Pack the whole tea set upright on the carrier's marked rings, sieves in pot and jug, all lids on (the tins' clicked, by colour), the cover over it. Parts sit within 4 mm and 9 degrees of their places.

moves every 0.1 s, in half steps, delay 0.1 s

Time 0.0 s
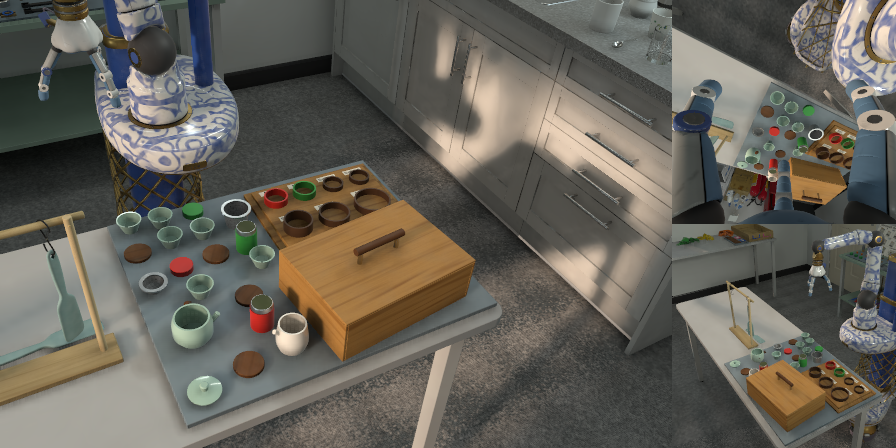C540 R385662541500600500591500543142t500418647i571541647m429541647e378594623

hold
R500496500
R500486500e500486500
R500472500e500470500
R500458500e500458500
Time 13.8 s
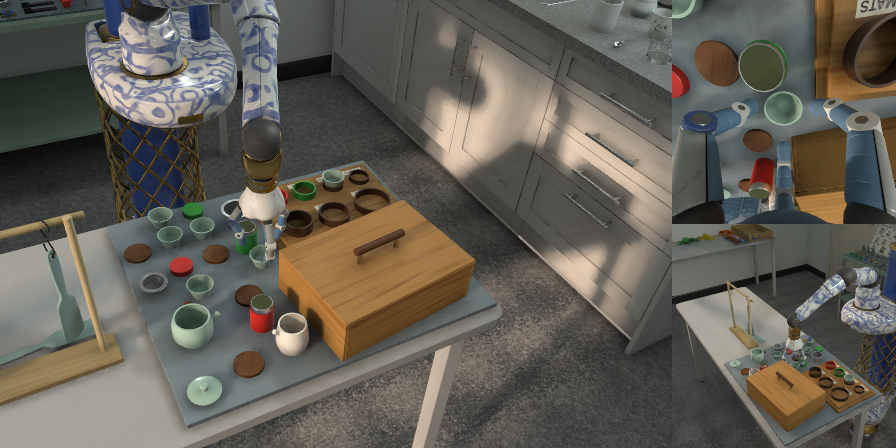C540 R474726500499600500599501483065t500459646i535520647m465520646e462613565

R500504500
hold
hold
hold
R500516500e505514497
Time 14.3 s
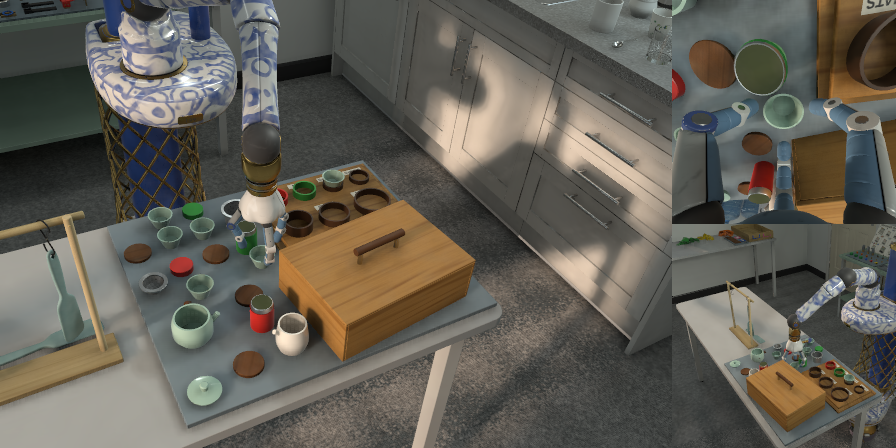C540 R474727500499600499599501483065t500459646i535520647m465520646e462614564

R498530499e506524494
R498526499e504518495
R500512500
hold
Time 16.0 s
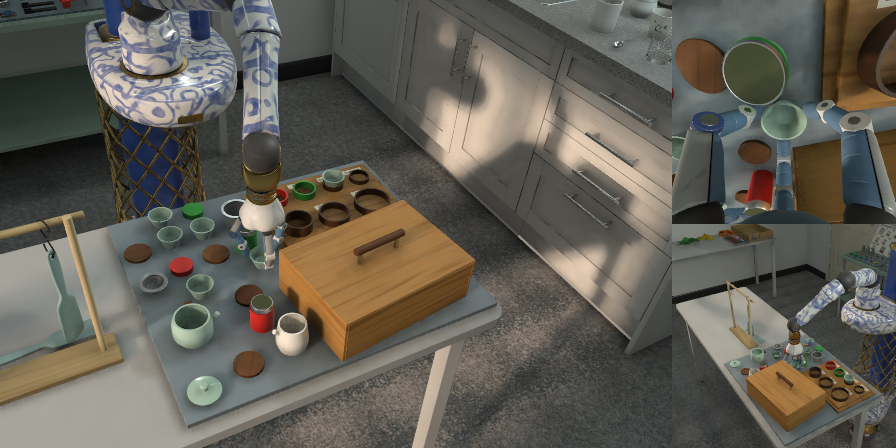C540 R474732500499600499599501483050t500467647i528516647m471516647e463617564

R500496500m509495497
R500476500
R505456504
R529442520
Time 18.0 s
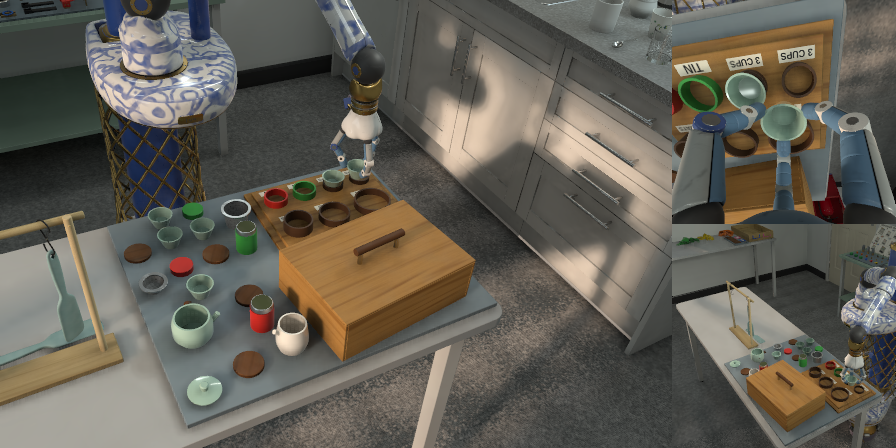C540 R527719570500600499599500483047t500468646i527516646m472516646e478609615

R508522534
R503514511
R501504503
hold
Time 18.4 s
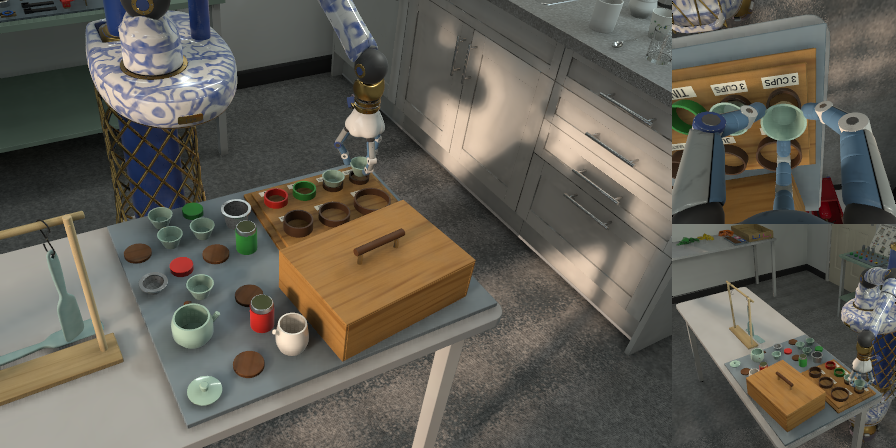C540 R528723574500600499599500483047t500468646i527516646m472516646e478610617

Rm509497497
hold
hold
R497506501497500501500
R497512503497500503500
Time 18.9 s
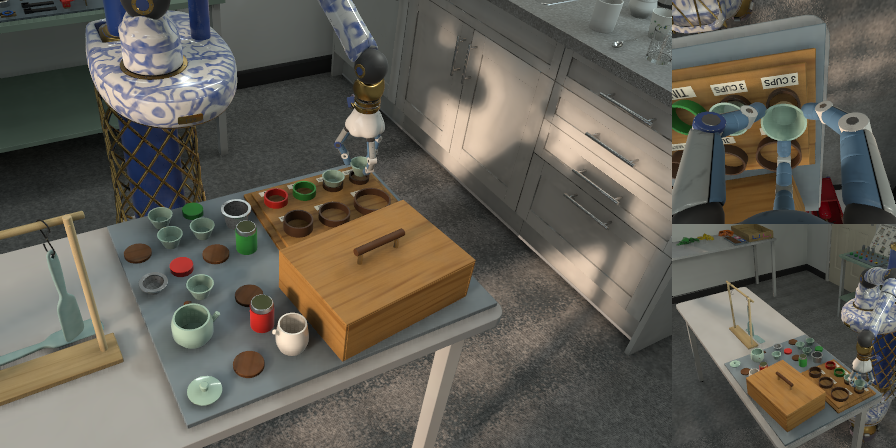C540 R528723574500600499599500483047t500468646i527516646m472516646e478610617

R499522504497500503500
R499526502
R499520502
R500506500
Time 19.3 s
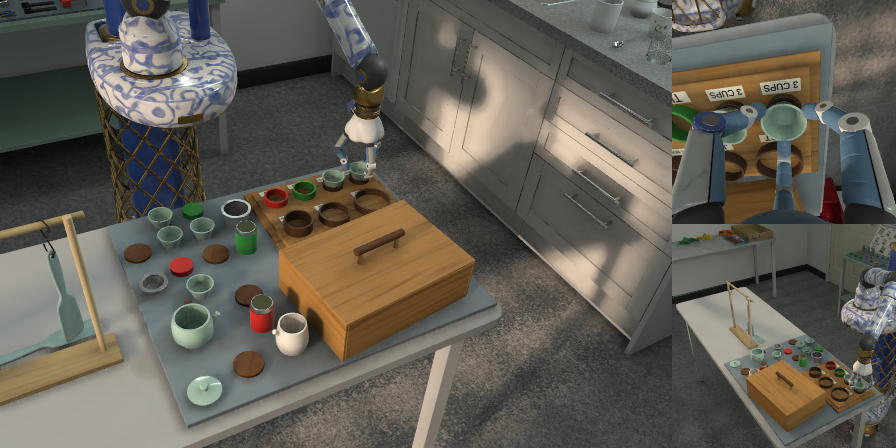C540 R527727575498600498599502483047t500468646i527516646m472516646e479613618

hold
Rm508496498
Rt500504499i494497499m506497499
Rt500501500i498499500m502499500
R500502500t500499500i501500500m500501500
Rt500499500i501501500m499501500
Rt500498500i502501500m498501500
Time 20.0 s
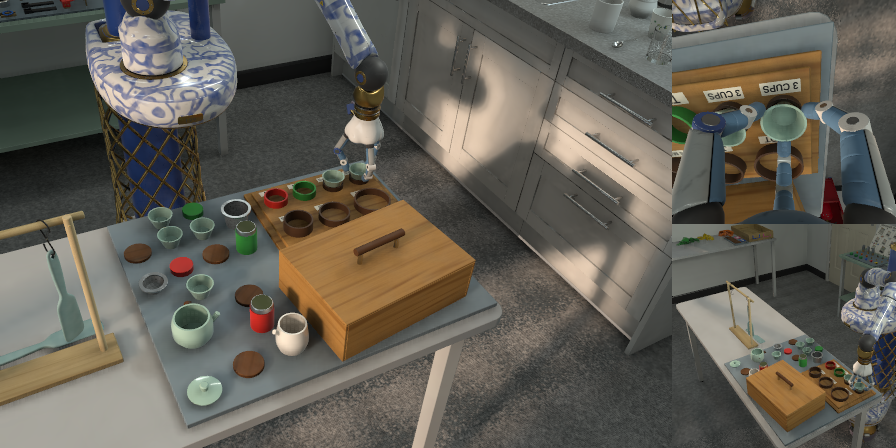C540 R527728575498600498599501483049t500467647i527516647m471517646e480614618

Rt500497500i502501500m498501500
Rt500494500i506503500m495503500
R498498499t500494500i507504500m495503500
R498492499t500495500
R500474500
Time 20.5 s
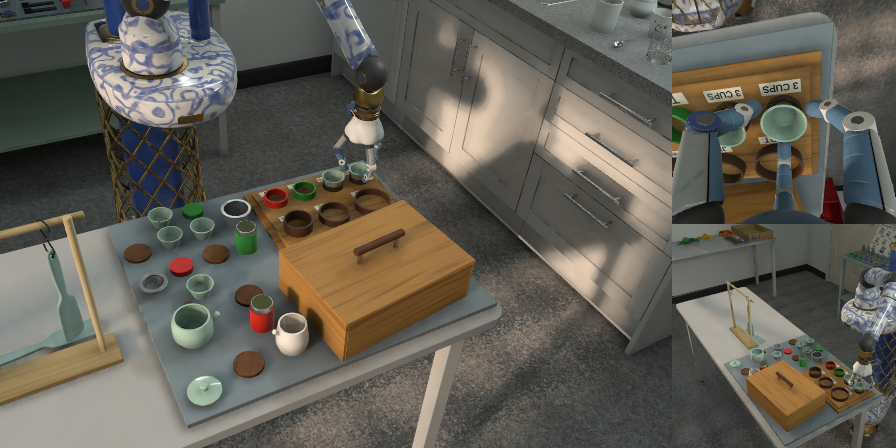C540 R527728575498600498599501483060t500462647i533519647m467520646e480614618

R495456496m499500500
R463452479500506500500m499500500
R432458459500512500500e475446492
R411470445500518500500e476450484
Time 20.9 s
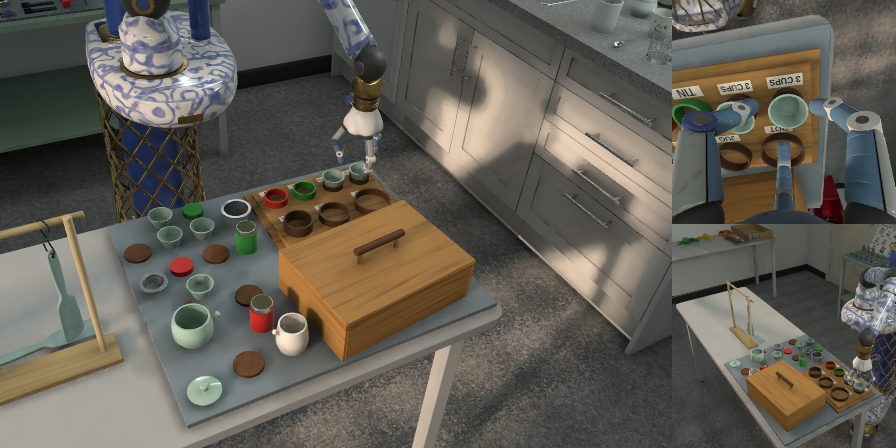C540 R524720573498600497598501481065t500459647i536520647m465520646e477607618

R405482443500524500500e477458474
R403488443502528501500e477462467
R402492440502528501500e480470464
R400494438500530500500
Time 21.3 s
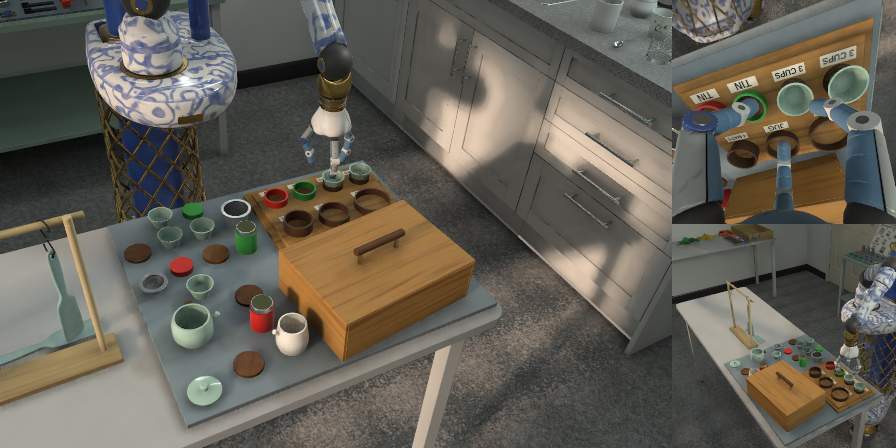C540 R505716561499600498594500465065t500459647i536520647m465520646e472597613

R402496440499532502500
R402498440499534502500
R404500441500534500500
R404504441502532501500e484494446
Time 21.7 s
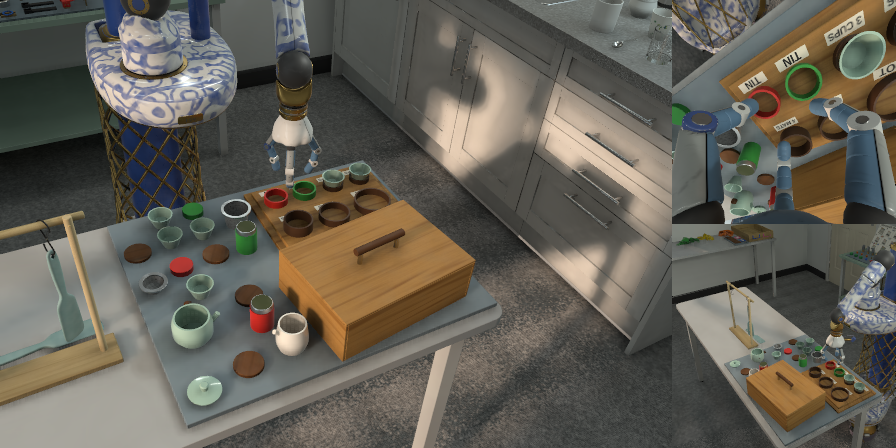C540 R484715548499600498583500445065t500459647i536520647m465520646e467592603

R402506440502532501500e485500444
R402508440500532500500e484504440
R404512439500530500500e481506437
R402518440499528502500e479514430
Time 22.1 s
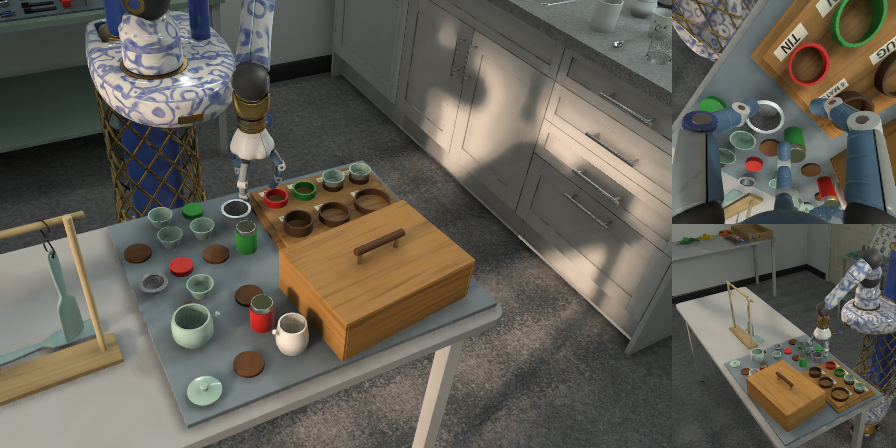C540 R463716536499600499568500427065t500459647i536520647m465520646e463591591

R407524442500524500500e478520427
R419536450500520500500
R437542460500516500500
R465534478
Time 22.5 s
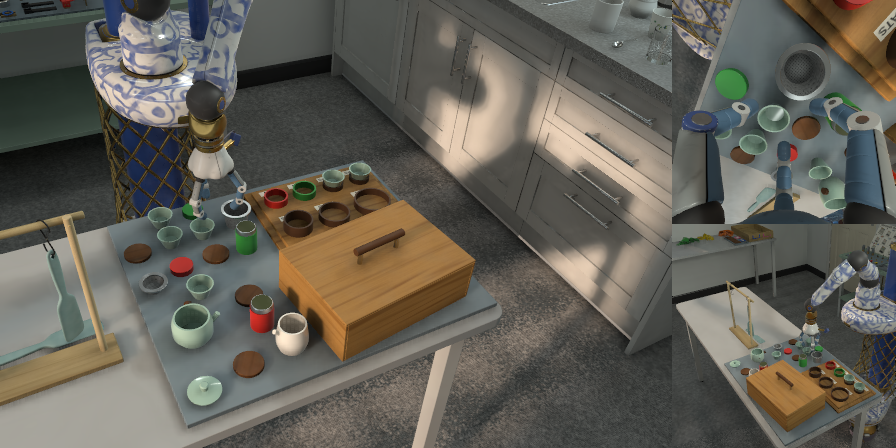C540 R444721524499600500554500416065t500459647i536520647m465520646e459596575

R486520491
R498508499497500501500
R500504500
hold
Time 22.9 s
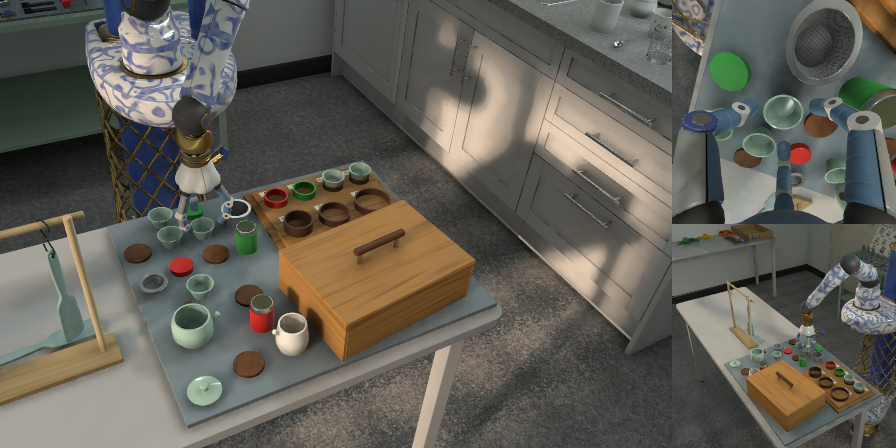C540 R439726521499600500550500414065t500459647i536520647m465520646e457599569

hold
R500498500
hold
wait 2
R500516500
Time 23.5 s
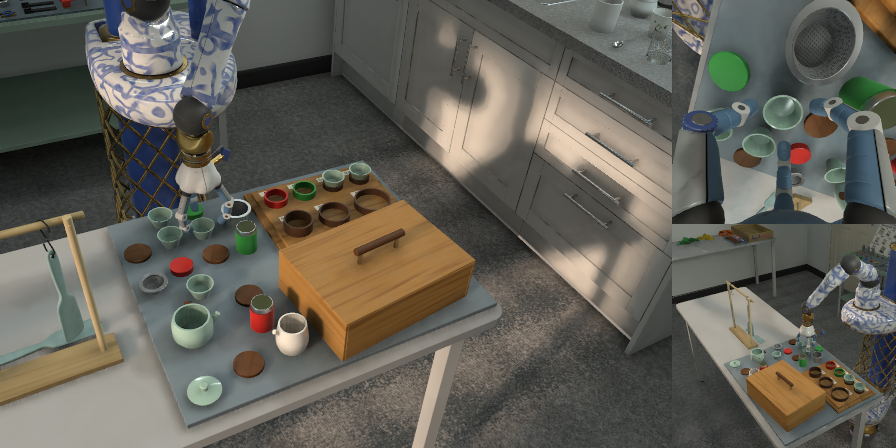C540 R439727521499600499550500414065t500459647i536520647m465520646e457599569

R498530499
R498526499
R500510500
hold
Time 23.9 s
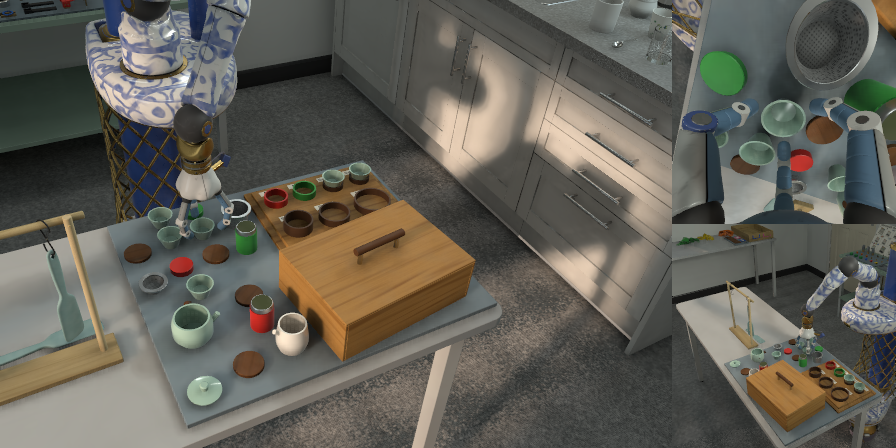C540 R439731521498600499550500414065t500459647i536520647m465520646e457602567

R500500500
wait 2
Rt500503500i498499500m502499500
Rt500505500i496498500m504498500
Rt500505500
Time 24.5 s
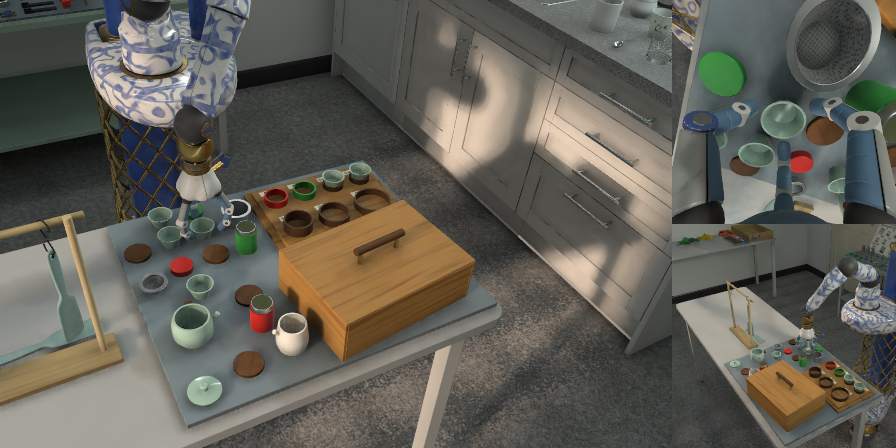C540 R439731521499600499550500414063t500461647i535520647m465520646e457602567

Rt500505500i496497500m504498500
Rt500505500i496497500m504498500
Rt500505500i496497500m504497500
Rt500505500i495498500m504497500
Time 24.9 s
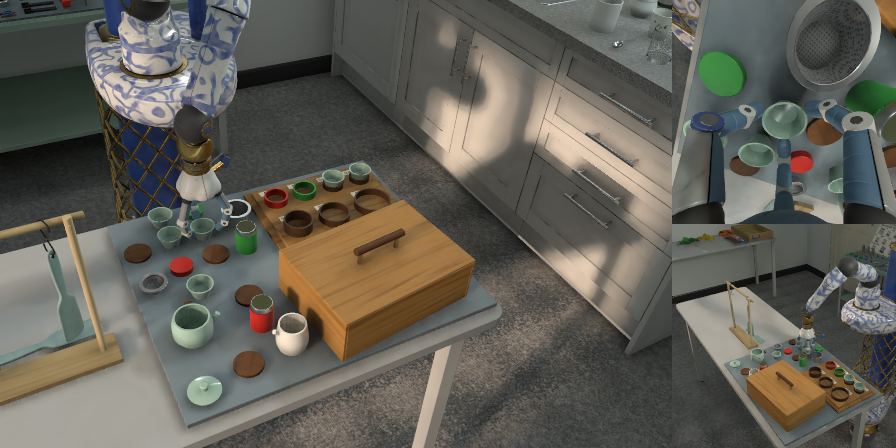C540 R439731521499600499550500414052t500467647i530517647m470517646e457602567

Rt500500499i499500500m501499500
Rt500503499i495497499m504498499
Rt500507498i491494497m509495497
R500496500
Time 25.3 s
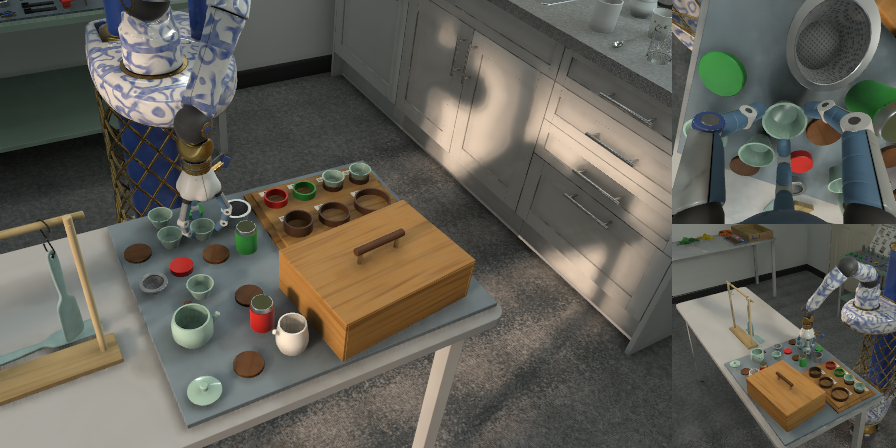C540 R439731521499600499550500414049t500468646i529517647m471517647e457602567

R502478501
R507456504
R529440520e510462552
R555434537e519460576
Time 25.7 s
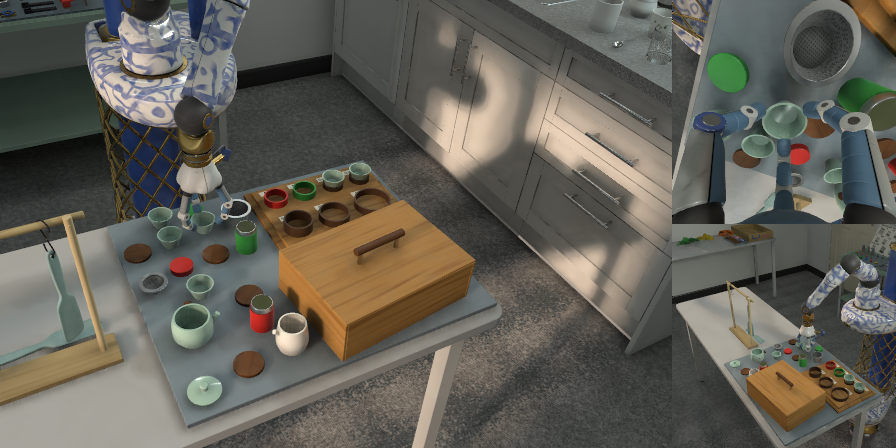C540 R440725522499600499550500414048t500469646i528516647m472516646e457599569

R577444548e525466584
R587458556e525476584
R594470558e526486582
R596478561e523494577
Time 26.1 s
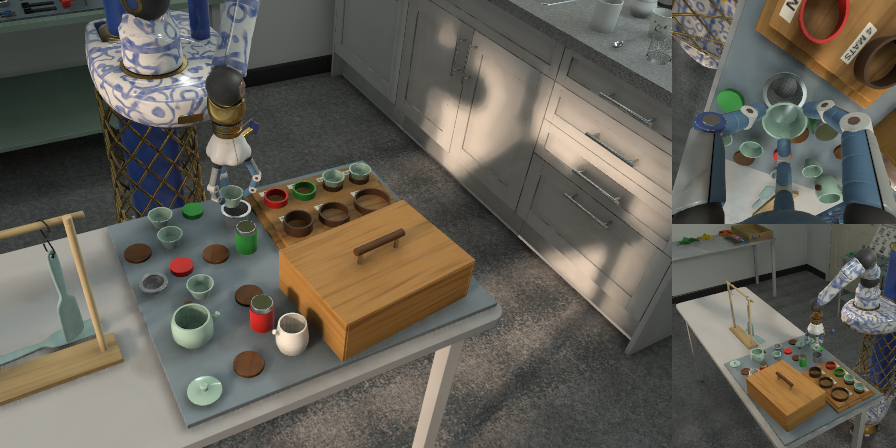C540 R459714534499600499550500414048t500469646i528516647m472516646e463591591

R594484558e521500570
R594490558e521506566
R596494561e520512561
R598496562e520516559
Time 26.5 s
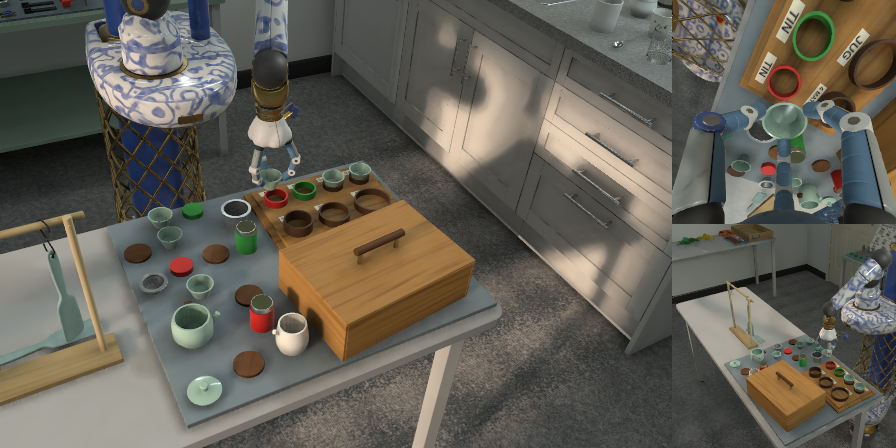C540 R477711545499600499550500414048t500469646i528516647m472516646e466591602

R598502560e520522553
R596506559e520528547
R594512558e522534543
R589518555e522536537
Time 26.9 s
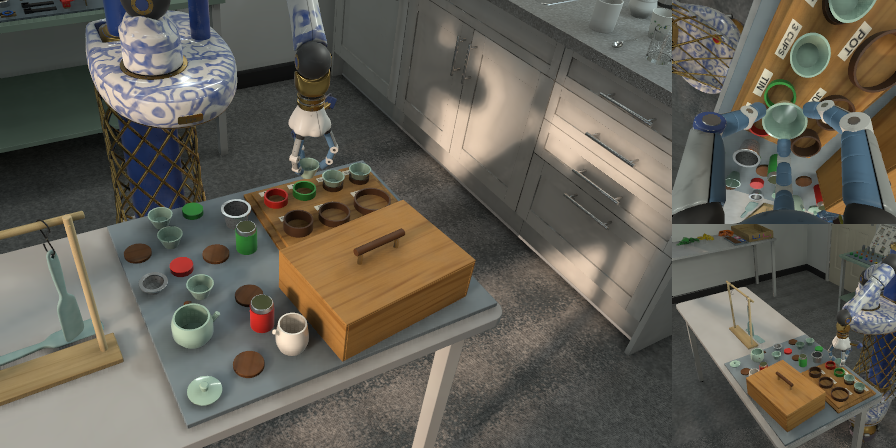C540 R498712557499600499550500414048t500469646i528516647m472516646e471596614

R570526542e520536523
R544528527i492494497m508496498e515530511
R521520513
hold
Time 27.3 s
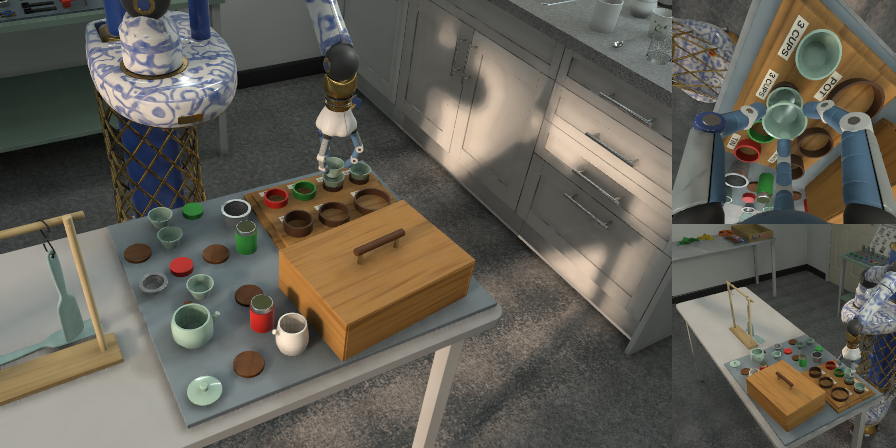C540 R511718566499600499551500414048t500468647i529516647m472516646e476605620

hold
R498498499501500498500
hold
hold
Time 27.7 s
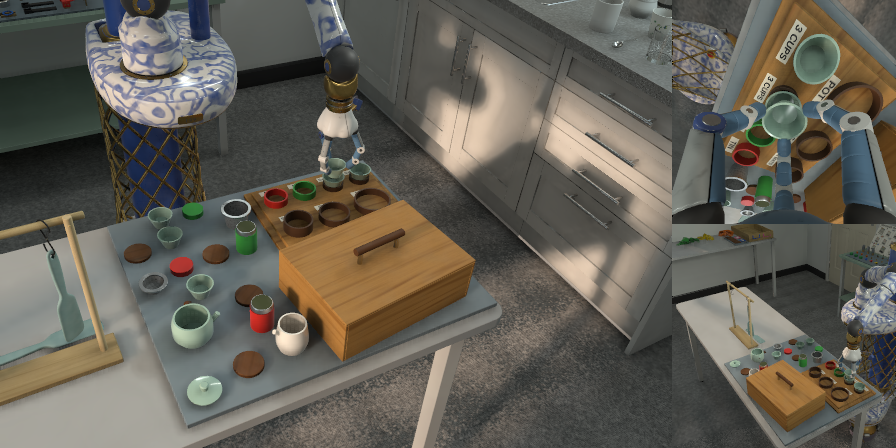C540 R511718566500600499550499414048t500468647i529516647m472516646e475604620

R498502499
R496508501
R496522501
R500534500
R502528501
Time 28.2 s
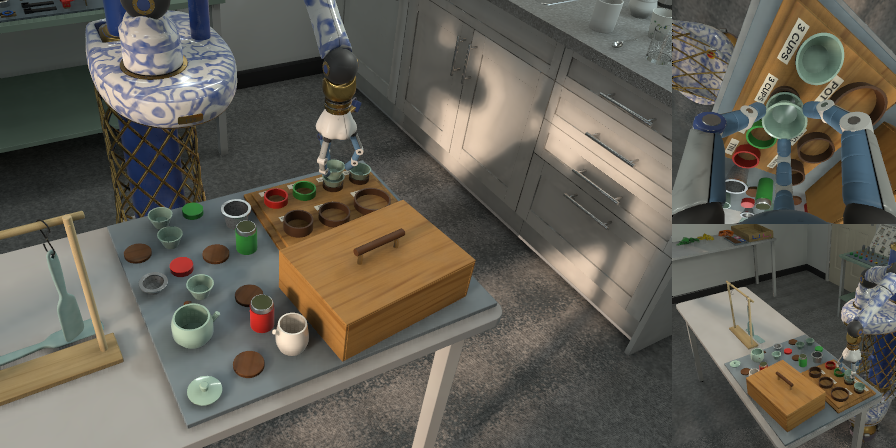C540 R511721566500600499550499414048t500468647i529516647m472516646e477606619

R500514500
hold
hold
hold
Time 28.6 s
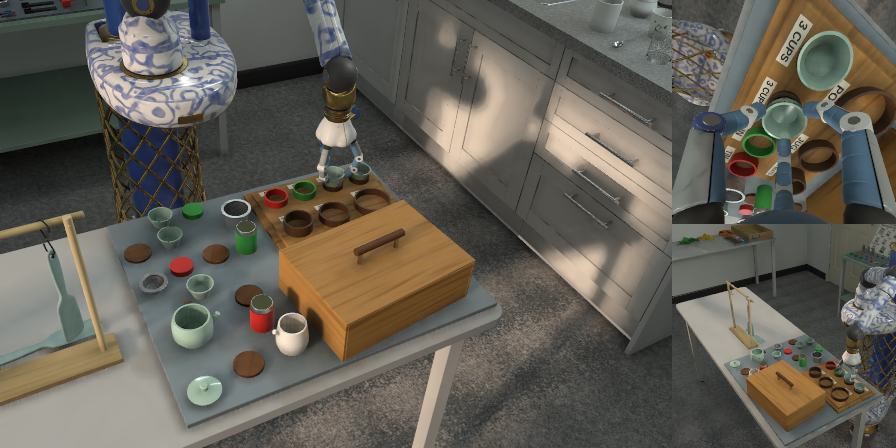C540 R511724566500600499550499414048t500468647i529516647m472516646e477607618

R500500500t500503499i496497499m504498499
R498502499t500501500i499500500m501500500
Rt500499500i501500500m499500500
Rt500498500i501501500m498501500
Rt500498500i502501500m498501500
R500500500t500497500i502501500m497502500
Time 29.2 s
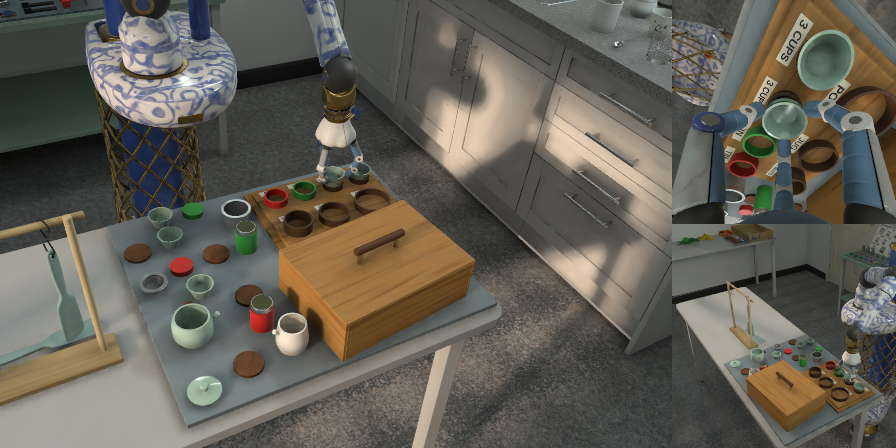C540 R511724566500600499551499414052t500466647i530517647m471517647e477607618

R500498500t500493500i505503500m494503500
R500492500
R500474500
R491458495
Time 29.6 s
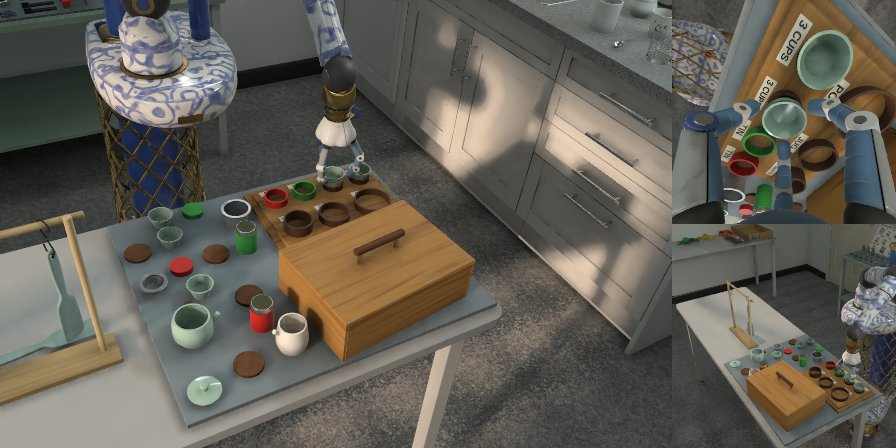C540 R511722566500600499551499414064t500459647i535520647m465520647e476606618

R459462476500496500500e483466494
R426476455499492502500e481464475
R409488445501488503500e481466456
R404498441502484501500e480470445
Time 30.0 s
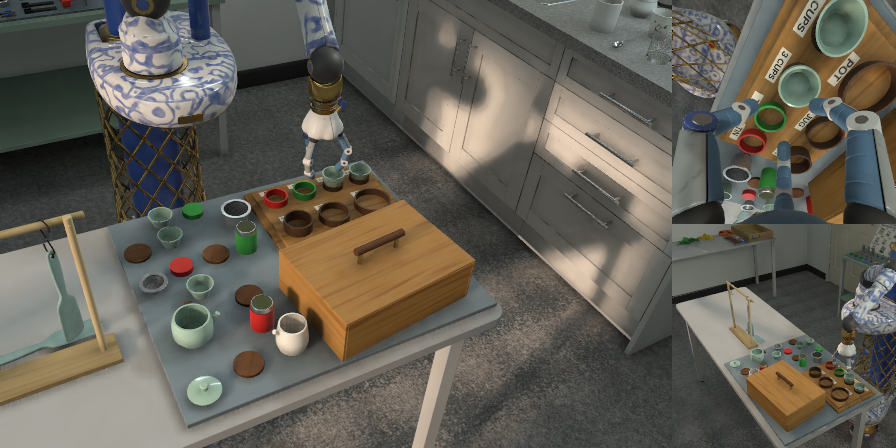C540 R500716559500600499554499416065t500459647i536520647m465520647e473600616

R404504441500482500500e480474441
R402506440500482500500e479478436
R404506441499482502500
R402508440499480502500
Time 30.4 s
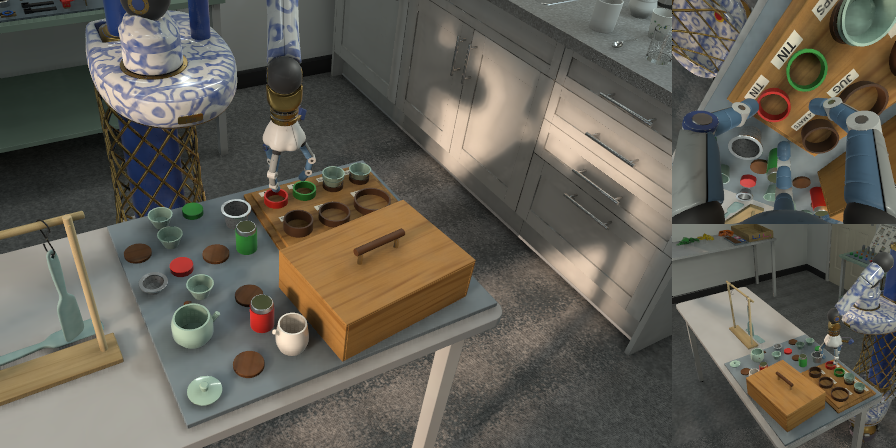C540 R477717545500600499565500424065t500459647i536520647m465520647e468593600

R402510440500480500500
R404512441500480500500e468496424
R402512440499480502500e467502428
R404512441499480502500e463504427
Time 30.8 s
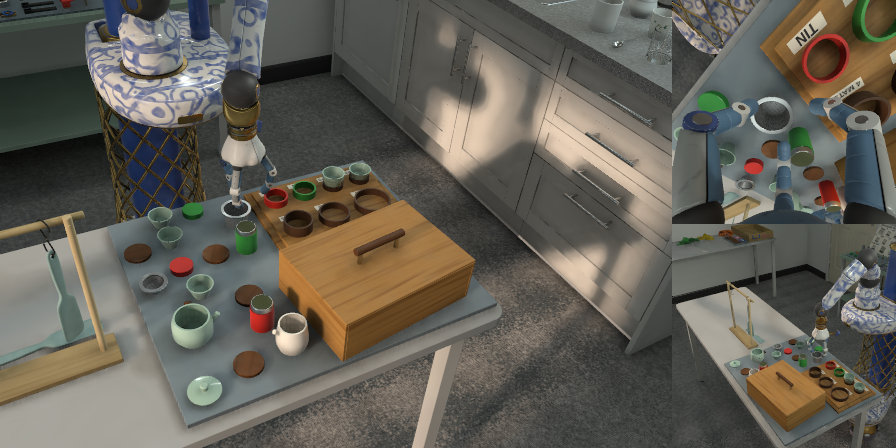C540 R459719535500600500575500434065t500459647i536520647m465520647e462592587

R404512441500480500500e459506426
R402514440500482500500
R404518441497484501500
R409518443497486501500
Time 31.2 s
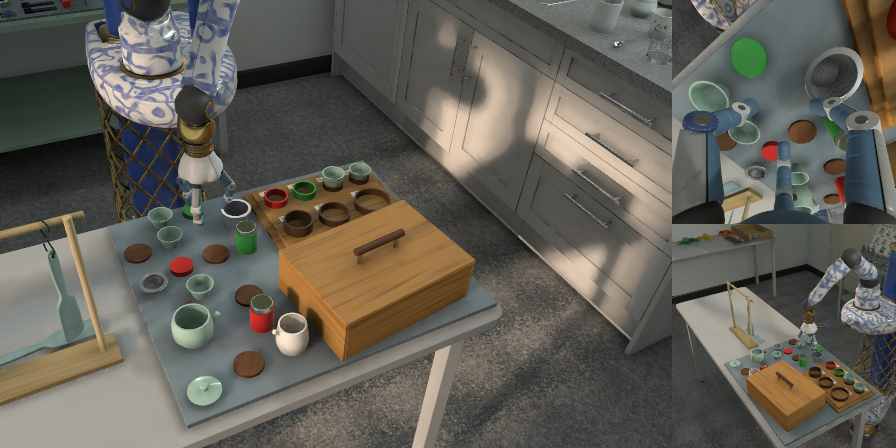C540 R438722522499600500583501444065t500459647i536520647m465520647e453593571

R423518453499490502500
R444516465500494500500
R470510482e488514479
R489504494
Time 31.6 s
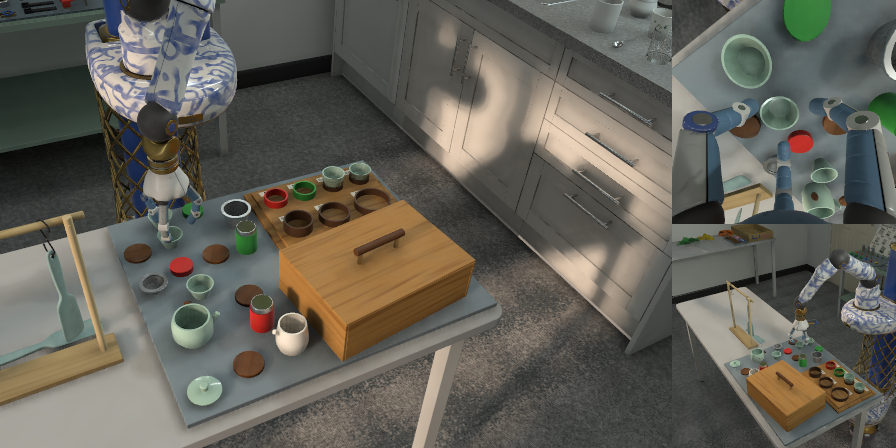C540 R423726513499600500587501450065t500459647i536520647m465520647e444597558

hold
R500500500
hold
hold
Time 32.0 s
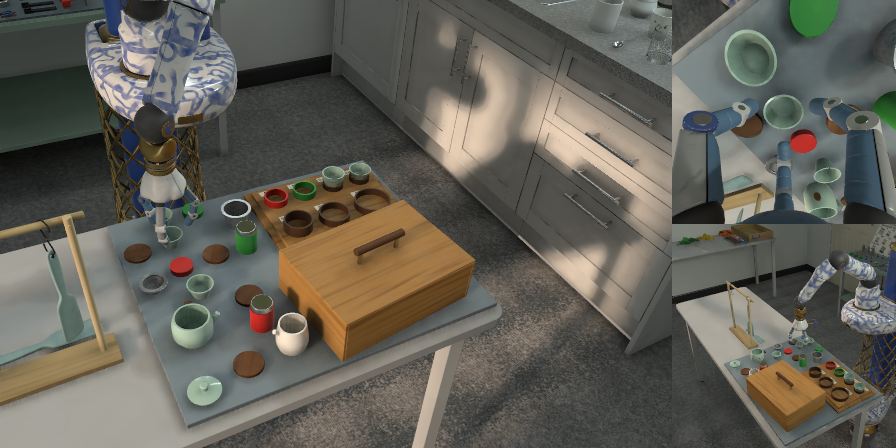C540 R423727513499600500587501450065t500459647i536520647m465520647e444598558

hold
R500516500
R501532498
R501526498
R500512500
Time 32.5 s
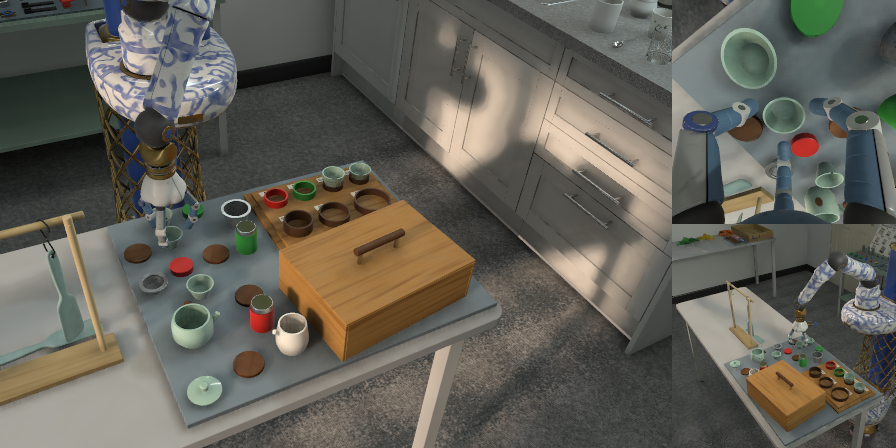C540 R423730513499600500587501450065t500459647i536520647m465520647e444600556

hold
R500500500499500502500
hold
R500500500500500500500
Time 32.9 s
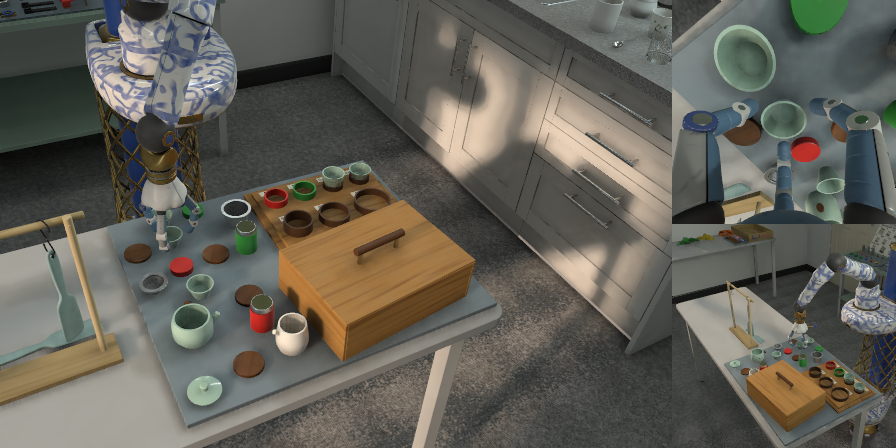C540 R423732513498600500587501450065t500459647i536520647m465520647e444601555

hold
hold
Rt500503500i497499500m502499500
Rt500505500i495498500m504498500
